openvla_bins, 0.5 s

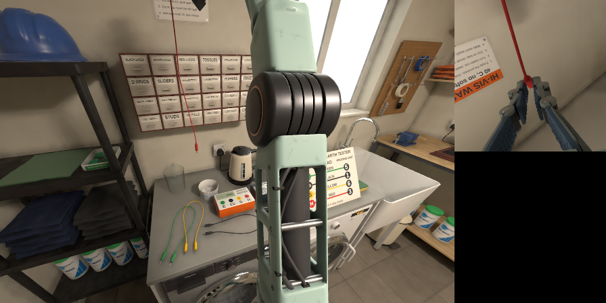R -174 -514 435, -77 -45 45, -63 38 -68, 11. Base. Camera 1603, 0 -87 -50

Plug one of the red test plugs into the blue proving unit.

128 128 128 128 128 128 1 128 128 128
